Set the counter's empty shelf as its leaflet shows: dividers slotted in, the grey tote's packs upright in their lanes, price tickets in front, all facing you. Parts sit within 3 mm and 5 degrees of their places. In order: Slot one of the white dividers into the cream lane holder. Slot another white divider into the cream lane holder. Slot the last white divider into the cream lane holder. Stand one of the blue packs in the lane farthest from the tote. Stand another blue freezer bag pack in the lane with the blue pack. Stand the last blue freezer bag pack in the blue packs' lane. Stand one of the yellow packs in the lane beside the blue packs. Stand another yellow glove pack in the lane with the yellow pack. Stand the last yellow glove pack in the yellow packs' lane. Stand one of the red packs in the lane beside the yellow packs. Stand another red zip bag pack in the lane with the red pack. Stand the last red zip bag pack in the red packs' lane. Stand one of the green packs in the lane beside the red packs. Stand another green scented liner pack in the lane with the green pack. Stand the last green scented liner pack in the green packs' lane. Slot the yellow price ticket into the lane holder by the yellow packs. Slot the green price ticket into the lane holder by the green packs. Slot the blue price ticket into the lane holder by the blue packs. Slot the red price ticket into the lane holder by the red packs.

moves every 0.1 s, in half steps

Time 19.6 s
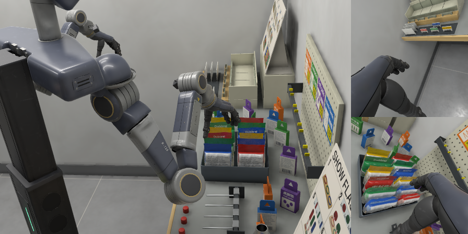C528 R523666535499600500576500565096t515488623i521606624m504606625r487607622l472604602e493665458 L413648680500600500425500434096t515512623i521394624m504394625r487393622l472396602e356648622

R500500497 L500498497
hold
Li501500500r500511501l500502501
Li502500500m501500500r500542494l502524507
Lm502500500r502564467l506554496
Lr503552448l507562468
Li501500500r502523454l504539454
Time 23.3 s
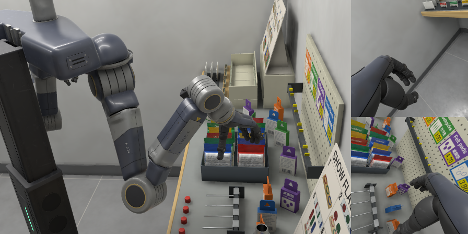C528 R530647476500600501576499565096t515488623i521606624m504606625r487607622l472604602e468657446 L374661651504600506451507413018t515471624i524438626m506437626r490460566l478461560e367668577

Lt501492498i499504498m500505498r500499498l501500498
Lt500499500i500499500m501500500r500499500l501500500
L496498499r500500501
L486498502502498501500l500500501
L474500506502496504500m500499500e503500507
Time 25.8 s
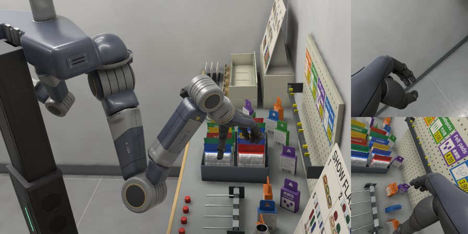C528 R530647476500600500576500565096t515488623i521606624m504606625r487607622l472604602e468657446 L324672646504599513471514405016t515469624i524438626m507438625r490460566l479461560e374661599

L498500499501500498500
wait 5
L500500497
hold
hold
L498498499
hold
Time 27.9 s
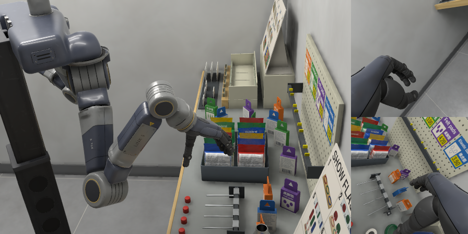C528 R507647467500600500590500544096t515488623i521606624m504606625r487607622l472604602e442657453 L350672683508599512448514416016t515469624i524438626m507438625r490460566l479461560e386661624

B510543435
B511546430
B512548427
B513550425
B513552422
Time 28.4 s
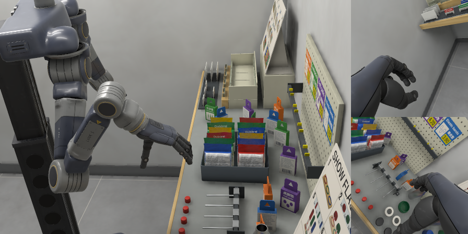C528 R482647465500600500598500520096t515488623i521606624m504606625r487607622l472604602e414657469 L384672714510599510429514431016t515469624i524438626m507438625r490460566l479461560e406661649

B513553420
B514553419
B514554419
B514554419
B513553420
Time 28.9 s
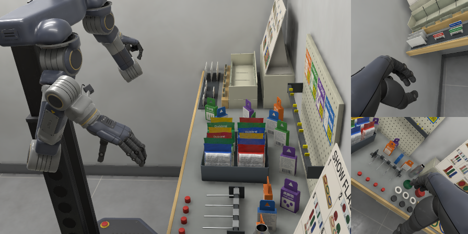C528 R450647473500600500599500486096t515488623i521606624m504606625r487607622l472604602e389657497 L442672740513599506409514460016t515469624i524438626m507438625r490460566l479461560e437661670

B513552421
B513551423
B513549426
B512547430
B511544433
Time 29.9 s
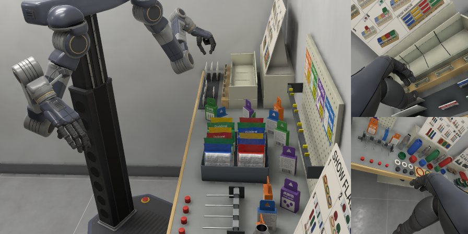C528 R412647501500600500580500440096t515488623i521606624m504606625r487607622l472604602e369657553 L533672739514599499401514508016t515469624i524438626m507438625r490460566l479461560e497661680

B504523466
B503518472
B503513479
B502509487
B501505494
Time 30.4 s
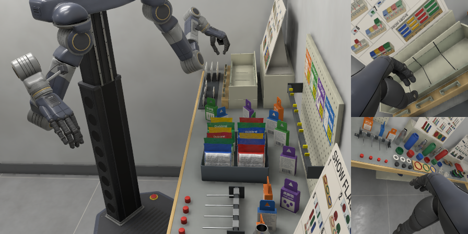C528 R407647508500600500575500434096t515488623i521606624m504606625r487607622l472604602e369657564 L547672735514599498402514516016t515469624i524438626m507438625r490460566l479461560e508661679

hold
hold
hold
E512500
E538501
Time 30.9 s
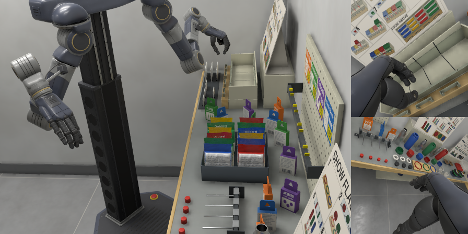C528 R407647508500600500575500434096t515488623i521606624m504606625r487607622l472604602e369657565 L547672734514599498402514516016t515469624i524438626m507438625r490460566l479461560e508661679

E571501
E600502
E614502
E610502
E589502
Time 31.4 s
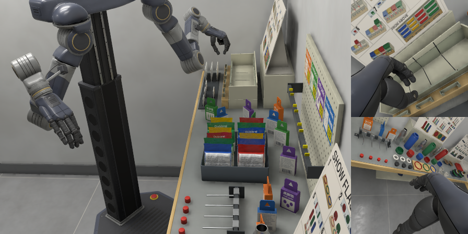C528 R407647508500600500575500434096t515488623i521606624m504606625r487607622l472604602e369657565 L548672734514599498402514516016t515469624i524438626m507438625r490460566l479461560e508661679

E555501
hold
hold
hold
hold
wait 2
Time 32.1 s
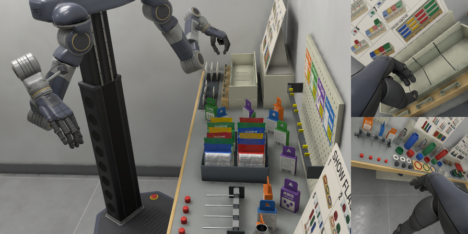C528 R407647508500600500575500434096t515488623i521606624m504606625r487607622l472604602e369657565 L548672734514599498402514516016t515469624i524438626m507438625r490460566l479461560e508661679

L488506519
L476516541
L467522562500498500500
L460526575
L455530580
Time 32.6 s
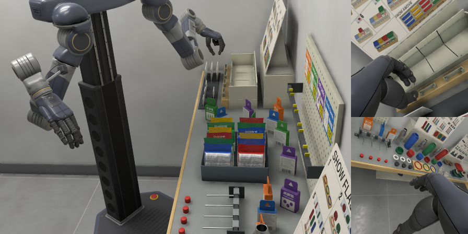C528 R407647508500600500575500434096t515488623i521606624m504606625r487607622l472604602e369657565 L541677747514599497402514516016t515469624i524438626m507438625r490460566l479461560e509659687

L455530580500498500500
L458530575
L461532569502498502500
L468544556
L476556541
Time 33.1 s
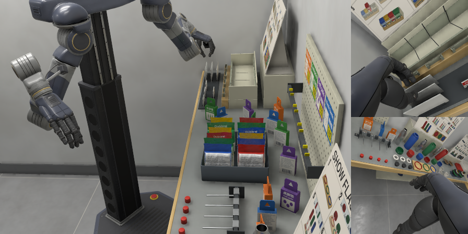C528 R407647508500600500575500434096t515488623i521606624m504606625r487607622l472604602e369657565 L530687767513599497402514514016t515469624i524438626m507438625r490460566l479461560e505653702

L486556522
L495544509
L500524502
hold
hold
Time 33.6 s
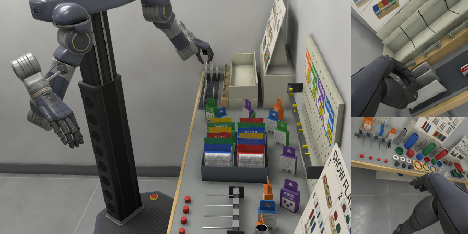C528 R407647508500600500575500434096t515488623i521606624m504606625r487607622l472604602e369657565 L528697770513599498402514515016t515469624i524438626m507438625r490460566l479461560e503653704

hold
hold
hold
L500500498
hold
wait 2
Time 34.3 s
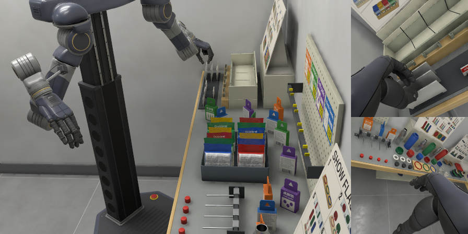C528 R407647508500600500575500434096t515488623i521606624m504606625r487607622l472604602e369657565 L529697770513599498402513514016t515469624i524438626m507438625r490460566l479461560e503654704

L499518508
L500538516500500498500
L500540514
L499530506e503494508
L498516500e508494503
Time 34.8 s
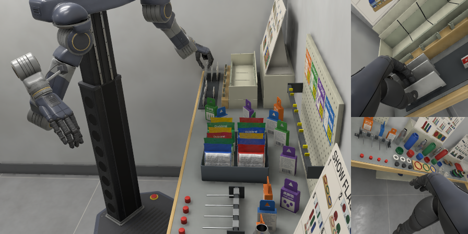C528 R407647508500600500575500434096t515488623i521606624m504606625r487607622l472604602e369657565 L529705772514599498402515514016t515469624i524438626m507438625r490460566l479461560e502652706

hold
L500500498
Lt500496500i500505500m500504500
Lt500495500i500506500
Li500506500m500505500
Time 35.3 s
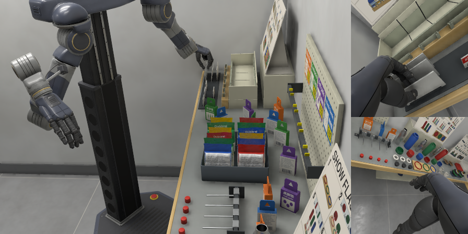C528 R407647508500600500575500434096t515488623i521606624m504606625r487607622l472604602e369657565 L529705772514599498402514514010t515466624i524441626m507441625r490460566l479461560e502652706

Lt500496500i500506500m500505500
Lt500496500i500506500m500505500
Lt500496500i500506499m500505500
L498498500t500496500i500504499m500505500
L500486500t500495498m500501499r500500499l500500499
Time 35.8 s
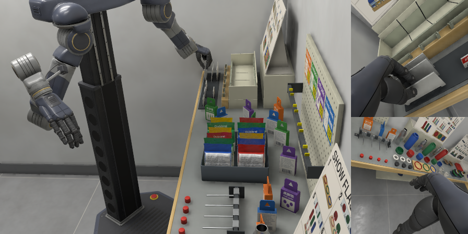C528 R407647508500600500575500434096t515488623i521606624m504606625r487607622l472604602e369657565 L528705772514599498402514514000t515463625i524448626m507447626r490460566l479461560e502652706

L500474500t501489496i498505498m499503498r500500497l500500497
L500470500t501485494i498507497m499505496l501500497
L498472498r500500497
L500484500t502486495i498508497m500507497r500500497l501499497
L500494500
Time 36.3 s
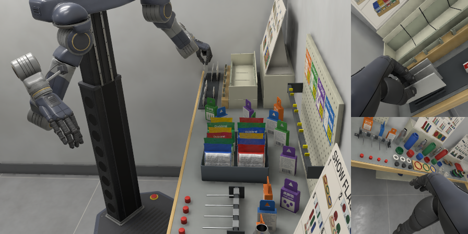C528 R407647508500600500575500434096t515488623i521606624m504606625r487607622l472604602e369657565 L529699772514599498402514514000t515461624i524448626m507447625r490460562l479460556e503651706

Lr500500497
Lr500500497l500500498
L498496500
L498474500r500499497l500500498
L496446500
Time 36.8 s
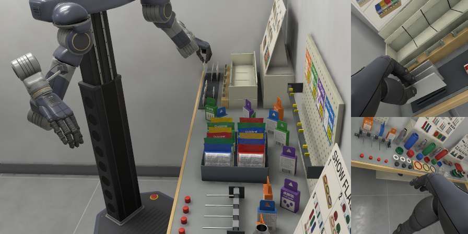C528 R407647508500600500575500434096t515488623i521606624m504606625r487607622l472604602e369657565 L528695772514599498402514514000t515461624i524448626m507447625r490460558l479460553e504651706

L494420501
L494404501r499499499l500499499
L500406498498494500500
L507420493496486500500
L517450490496476500500r500499499l500499499
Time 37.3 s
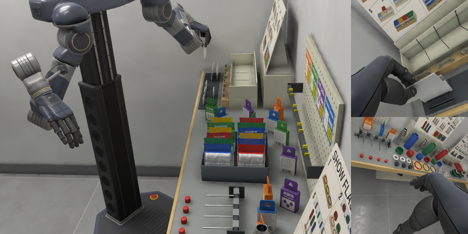C528 R407647508500600500575500434096t515488623i521606624m504606625r487607622l472604602e369657565 L529671771514599498401514506000t515461624i524448626m507447625r490459557l478459552e508647708

L525480489496468500500
L531494487496466500500
L533496486496466500500
L533498488494466501500
L531500488494464501500e523510455
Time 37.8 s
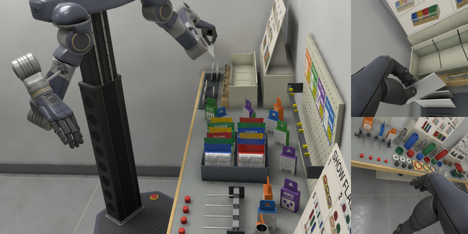C528 R407647508500600500575500434096t515488623i521606624m504606625r487607622l472604602e369657565 L538670768514599498405513473000t515461624i524448626m507447625r490458556l478458551e514651698

L531498487496464498500
L533498486498466498500
L531498487496466498500
L531498487496464498500
L531498487496464498500
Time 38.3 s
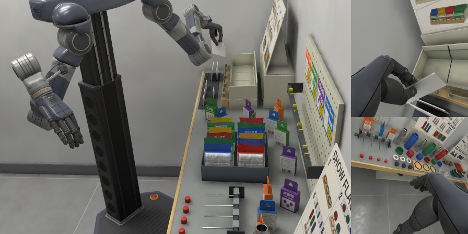C528 R407647508500600500575500434096t515488623i521606624m504606625r487607622l472604602e369657565 L546670765515599499418512445000t515461624i524448626m507447625r490458556l478458551e518654684

L533498486496466498500
L533498488498464498500
L531498488498464498500
L531498487496466496500
L531498487496464496500
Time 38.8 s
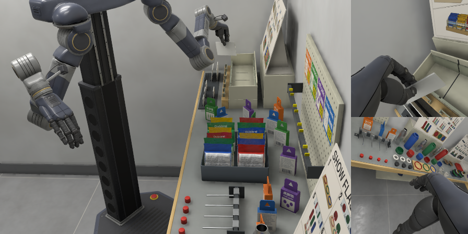C528 R407647508500600500575500434096t515488623i521606624m504606625r487607622l472604602e369657565 L556669760518598501444511418000t515461624i524448626m507447625r490458556l478458551e519655673

L531498487496464496500
L533496486498464496500t503486495m498507496r500499500
L533498486498464496500
L531498487498466496500
L529498489498466496500
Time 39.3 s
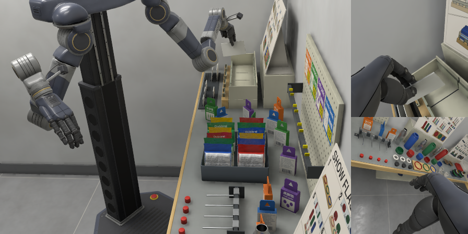C528 R407647508500600500575500434096t515488623i521606624m504606625r487607622l472604602e369657565 L566669757520598505476510403000t515461624i524448626m505447625r490457556l478458551e522654664

L531502488498468496500e519482474
L531524488500474498500
L529546493500482498500
L520552496
L512546499
